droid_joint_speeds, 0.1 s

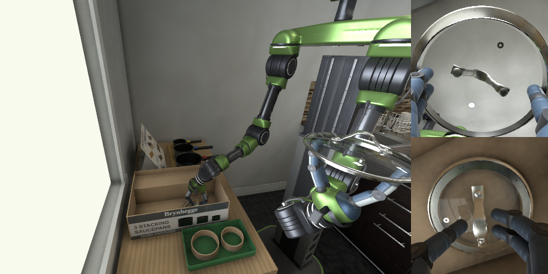R joints -12 13 68 -33 -54 -123, 585 -167 51, 0 0 -100, -85 53 0, 29, tips 0 -24 145, 12 23 147, -12 23 146. L joints 10 10 87 -140 -84 85, 514 370 590, 0 0 100, -17 99 0, 122, tips 0 72 147, 12 -67 149, -12 -68 149. Torso joints 782. Base. Camera 923 515 768, -44 -80 -40, -88 47 3

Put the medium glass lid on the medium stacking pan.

[0.00, 0.00, 0.00, 0.00, 0.00, 0.00, 0.91, 0.000, 0.080, 0.000, 0.000, -0.080, 0.000, 0.000, -0.080, 0.000, 0.00, 0.00, 0.00, 0.00, 0.00, 0.00, 0.00, 0.000, 0.000, 0.000, 0.000, 0.000, 0.000, 0.000, 0.000, 0.000, 0.000, 0.000, 0.000, 0.00]
